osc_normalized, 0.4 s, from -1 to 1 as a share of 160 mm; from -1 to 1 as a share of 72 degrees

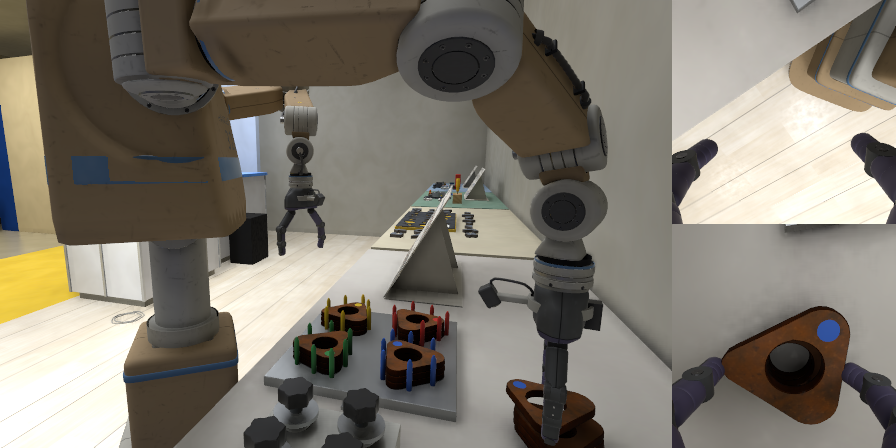R 440 -419 63, 0 0 -100, 72 69 0, 87, tips 0 -53 147, 0 51 147. L 277 183 136, 0 0 -100, -92 -40 0, 102, tips 0 60 146, 0 -59 147. Base. Camera 66 -735 352, 31 94 -17, 95 -31 0

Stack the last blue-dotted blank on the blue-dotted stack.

[-0.278, 0.502, 0.203, -0.001, 0.003, -0.063, -0.14, 0.000, 0.000, 0.000, 0.000, 0.000, 0.000, -0.003, 0.002, 0.000, 0.000, 0.000, 0.000, -0.62, 0.000, 0.000, 0.000, 0.000, 0.000, 0.000, 0.000, 0.000, 0.000]
